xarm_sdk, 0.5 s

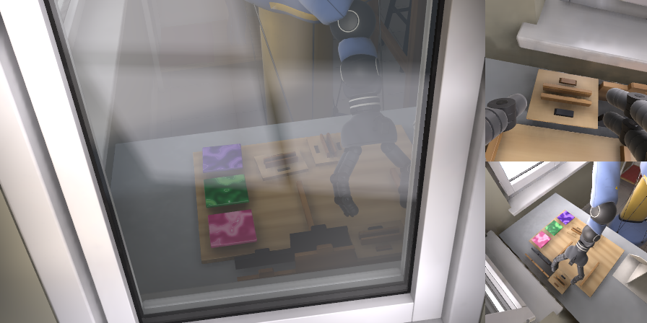R 905 -756 119, 53 -36 -76, -47 -88 8, 92, tips 0 -58 177, 15 56 178, -15 56 178. Base. Camera 1498 -1491 957, -65 46 -61, 63 77 -9
arm.set_servo_cartesian([904.7, -755.6, 119.3, 173.7, -39.7, -24.4])
arm.set_gripper_position(511)
arm.move_thumb(0.0, -57.7, 176.7)
arm.move_index(15.2, 56.2, 178.1)
arm.move_middle(-15.2, 56.5, 178.3)
base.move(0.0, 0.0, 0.0)

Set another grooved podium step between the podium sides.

arm.set_servo_cartesian([840.0, -721.7, 119.7, 176.1, -37.1, -47.7])
arm.set_gripper_position(512)
arm.move_thumb(0.0, -57.9, 176.4)
arm.move_index(15.2, 56.6, 178.1)
arm.move_middle(-15.2, 56.2, 178.3)
